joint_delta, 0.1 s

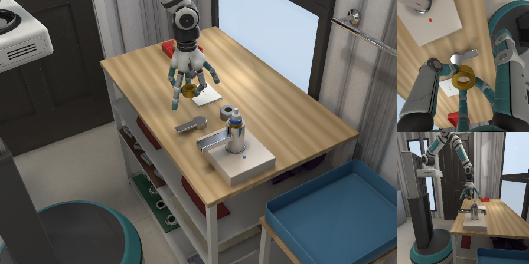R joints 29 48 106 1 26 -126, 504 -239 168, 0 1 -100, -11 99 0, 40, tips 0 -27 145, 94 -31 144, 18 24 146, -16 23 146, -90 -29 145. Torso joints 851. Base. Camera -138 -1143 937, 45 61 -65, 78 -62 -4

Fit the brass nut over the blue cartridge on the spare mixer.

R548498445490556371485t500533478i500500500m480473480r520473480l500500500
